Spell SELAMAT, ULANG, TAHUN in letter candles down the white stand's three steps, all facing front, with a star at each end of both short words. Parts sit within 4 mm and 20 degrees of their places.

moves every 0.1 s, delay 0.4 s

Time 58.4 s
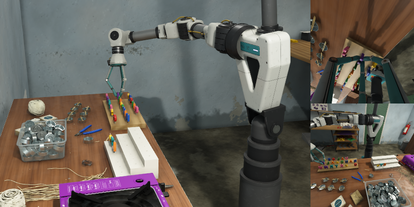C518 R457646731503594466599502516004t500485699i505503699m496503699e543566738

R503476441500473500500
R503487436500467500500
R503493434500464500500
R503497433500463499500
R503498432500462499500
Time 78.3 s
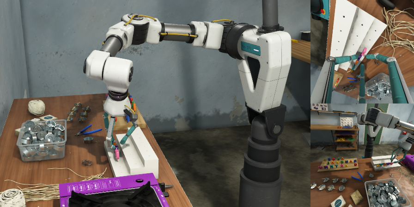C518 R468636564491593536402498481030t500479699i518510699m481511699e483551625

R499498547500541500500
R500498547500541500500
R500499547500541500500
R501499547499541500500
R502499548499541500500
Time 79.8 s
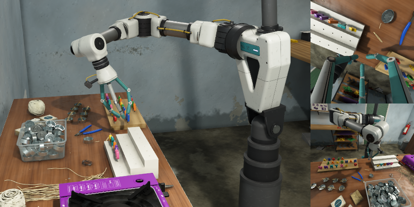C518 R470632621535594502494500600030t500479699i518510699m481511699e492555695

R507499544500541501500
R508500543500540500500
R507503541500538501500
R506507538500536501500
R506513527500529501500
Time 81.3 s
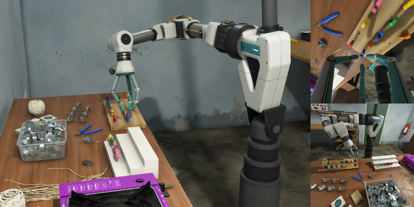C518 R473640657509594468594503535030t500479699i518510699m481511699e536565736

R502509499500498500500t500504500i496498500m504498500
R503519498500496500500
R503523498t500504500i496498500m504498500
R502519499t500504500i496498500m504498500
R502512500t500504500i496498500m504498500
Rt500504500i496498500m504498500
Rt500499500i496498500m504498500
Ri496498500m504498500
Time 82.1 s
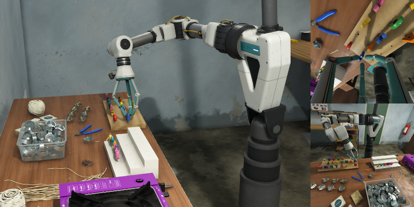C518 R474646656511594468592502538021t500483699i514508699m485509699e535565735

Ri496498500m504497500
Ri496498500m504497500
Ri496498500m504497500
R501498499i496497500m504497500
Rt500502499i498498499m502498499
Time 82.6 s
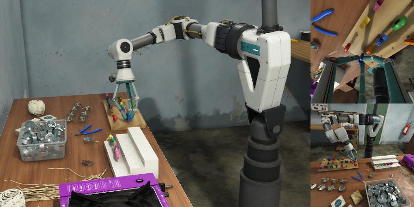C518 R474648657511594468592502538011t500483699i508505699m492505699e535565735

Rt500507498i493496496m507496496
Rt500511497i488493494m512493494
Rt500511497i487493494m513493494
R501496499
R501491499t500510497m513492494
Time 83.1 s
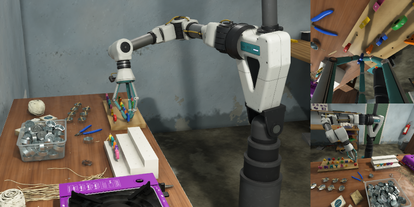C518 R474648657511594468592502538007t500483699i505503700m494503700e535565735

R501482496
R502470492
R501464484500497500500
R501463474500492500500
R499470465500483500500
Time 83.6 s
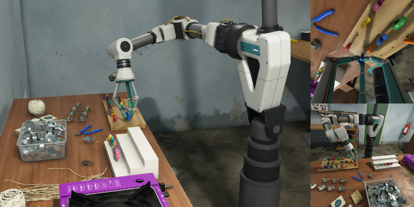C518 R474646656511594468592503538004t500485699i504503699m495503699e535565735

R498477459500475500500e458487476
R497483455500467500500
R497488453500463500500
R497493451500461500500
R498496450500460500500
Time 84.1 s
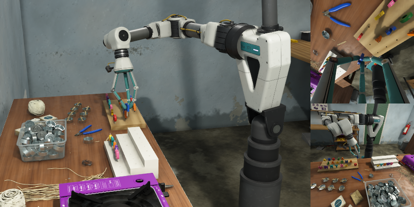C518 R474634647514594469587503549004t500485699i504503699m495503699e530563732

R498498449500460500500
R498498449500460500500e454490442
R498499448499460500500
R499498448499460500500
R500499448500460500500
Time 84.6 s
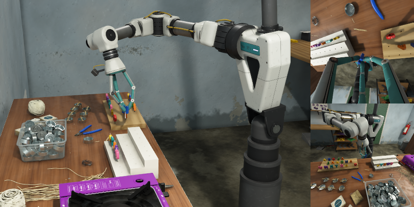C518 R473630628529594482549502587004t500485699i504503699m495503699e507557715

R500499447500460501500
R500499447500459501500
R500499447500459501500
R501499447500459501500e485496430
R502498447500460500500e490495430
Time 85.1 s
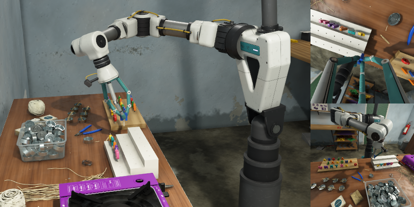C518 R472630606534594503485502599004t500485699i504503699m495503699e486554683

R502498447500460500500e494496430
R502498447500460500500e499496433
R503499447499460501500
R504498447499459501500
R505499448500459501500
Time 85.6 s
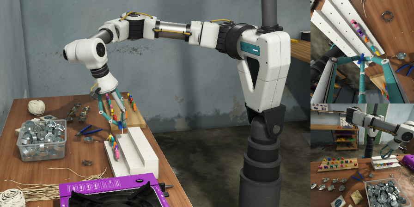C518 R471630584527594522432502573004t500485699i504503699m495503699e480552653

R505501448500459500500
R505508452500461500500
R505518458500463500500
R504524470500468501500
R503525482500475501500
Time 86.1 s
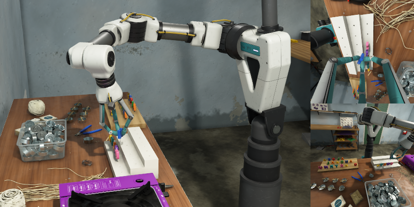C518 R470630563510594533403502522004t500485699i504503699m495503699e482550626

R503519493500483500500
R502513498
R502507500
R501503500
hold
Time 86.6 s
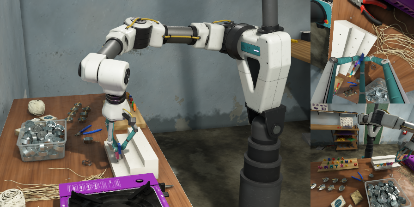C518 R471639551495594534402503479004t500485699i504503699m495503699e486554613

R501500500
hold
hold
hold
hold
R501500500499500501500
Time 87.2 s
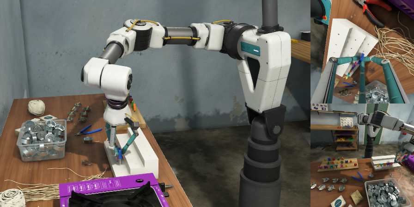C518 R471641551494594534403503476004t500485699i504503699m495503699e486555613

R501502500499500502500
R501504500499500503500
R501505500
R501506500
R501505500
R501505500
R501505500
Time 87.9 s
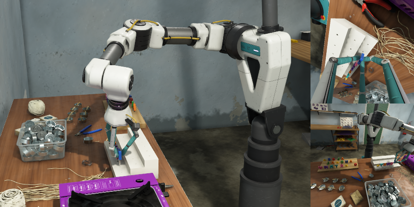C518 R471642551492594533403501476004t500485699i504503699m495503699e485555614

R502505500
R502505499
R502504499
R501503499
R501501500
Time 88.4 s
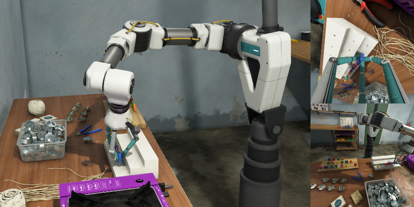C518 R470645551492594533403500476004t500485699i504503699m495503699e485556614

hold
hold
Rt500508498i490494496m510494496
Rt500503499i497498499m503498499
Rt500499500i501500500m499500500
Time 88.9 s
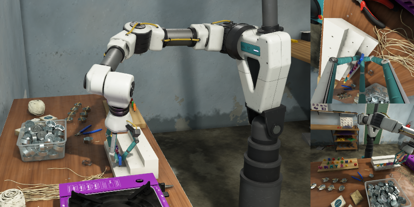C518 R470647551492594533403500476004t500485699i504503699m495503699e485557614

Rt500499500i501501500m499500500
Rt500498500i502501500m499501500
Rt500498500m498501500
Rt500494500i506503500m494503500
Rt500493500i511506500m489506500
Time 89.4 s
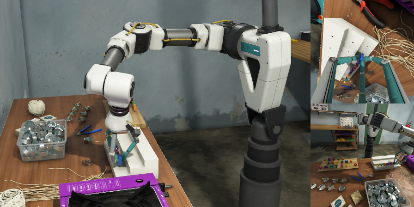C518 R470647551492594533403500476008t500483699i505504699m494504699e485557614

Rt500496500i510506500
Rt500501500
R501498500t500503500m498501500
R501495500i501500500
R501490500
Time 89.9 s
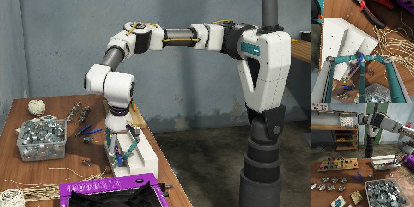C518 R470647551492594533403500476028t500476699i516509699m484509699e485557614

R501479501m499500500
R501469504500501500500
R498465516500505500500
R496468529500512500500
R493477542501521500500e491488537
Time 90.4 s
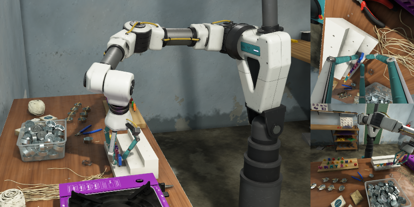C518 R470645551492594533403500476029t500479699i518510699m482510699e485556614

R491486549501530500500e490495542
R490493553501536499500e490501546
R490497554500539499500e491505551
R490498555500541499500e493506554
R491499556500541500500
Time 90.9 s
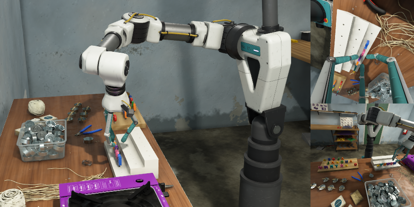C518 R469633562497594534400500492030t500479699i518510699m481510699e483550623

R491499556500542500500
R492499556500542500500
R492499556500542499500
R493499557500541499500
R493499557500541499500
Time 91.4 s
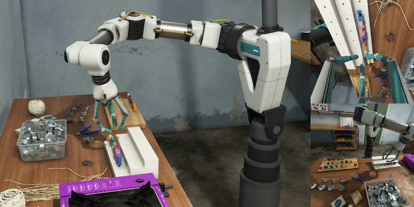C518 R465632587518594528415501553030t500479699i518510699m481510699e480551651

R494499557500541500500e519504564
R495499556500541500500
R496498556500541500500
R496498555500541500500
R496499555500541500500
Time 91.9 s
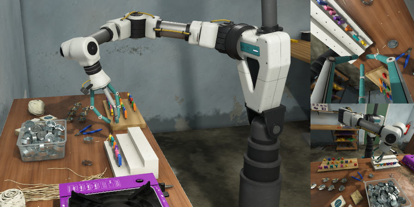C518 R462632610532594511462502592030t500479699i518510699m481510699e485554679

R497499555500541500500
R497498555500541500500
R497498554500542500500
R498498553500541500500
R498499553500541500500
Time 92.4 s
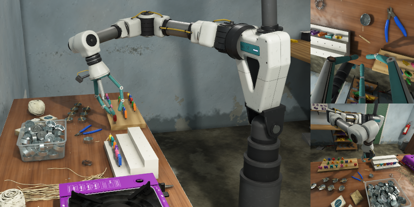C518 R460632631533594493515502599030t500479699i518510699m481510699e495556700

R498499553500541500500
R498499552500541500500
R499500551500541500500
R499504547500539500500
R499509541500536500500
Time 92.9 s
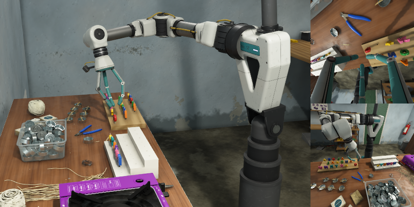C518 R458632655521594473574503568030t500479699i518510699m481510699e517560724

R500514528500529500500
R501516513500521500500
R502514503501512500500
R502510500501506500500
hold
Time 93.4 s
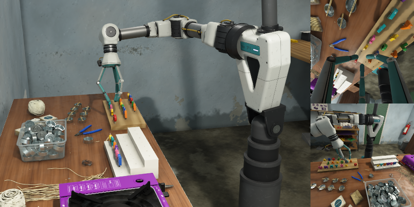C518 R456635672505594466597503523030t500479699i518510699m481510699e532563734

hold
R501500499
hold
hold
hold
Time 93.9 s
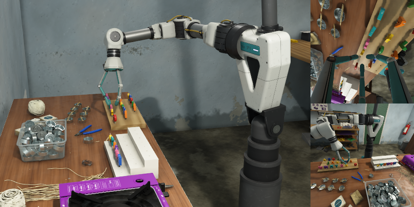C518 R456640675500594466600502508030t500479699i518510699m481510699e537565736

hold
R501509499500498500500t500504500i496498500m504498500
R500518499500497500500
R500522499500497500500t500504500i496498500m504498500
R500519499t500504500i496498500m504498500
R501511499t500504500i496498500m504498500
Rt500504500i496498500m504498500
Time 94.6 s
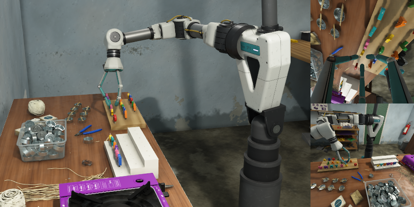C518 R456641674501594466600503508028t500480699i517510699m482510699e537565736

Rt500504500i496497500m504498500
Rt500499500i496497500m504497500
Rt500502499i498498499m502498499
Rt500507498i494496497m507496497
Rt500512496i491494495m510494495
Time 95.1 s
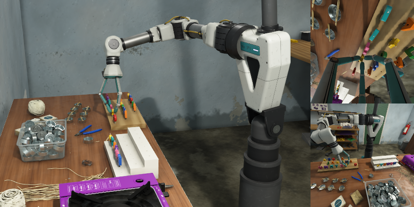C518 R455648674502594466599502511013t500487699i510507700m489507700e535565735

Rt500512496i489493495m511492495
Ri491492496m508491496
Ri492492496
Ri493492497m506491497
hold
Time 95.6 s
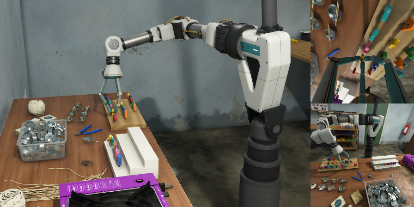C518 R455648674501594466599502511007t500488699i507505698m493506699e535565735

R502496499i494491496m506490496
R502491499
R502482497
R502470493i495492497m505490497
R503462484500497500500
